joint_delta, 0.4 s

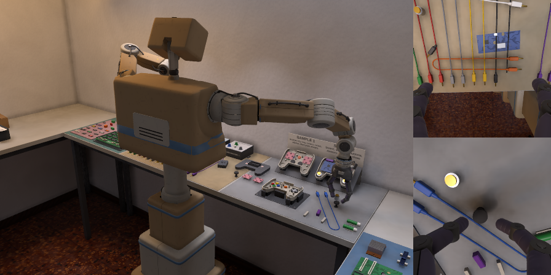R joints 94 61 -127 64 -60 16 -151, 366 -573 50, 0 1 -100, -37 -93 -1, 35, tips 0 -26 146, 0 26 147. L joints 127 47 -125 127 -70 15 -105, 316 314 201, 0 0 -100, 0 -100 0, 126, tips 0 75 146, 0 -74 147. Torso joints 587. Base. Camera -980 -937 793, 74 58 -35, 61 -79 0

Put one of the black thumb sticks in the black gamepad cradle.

R500504500507507491496500i500500500 L500500500500500501500500
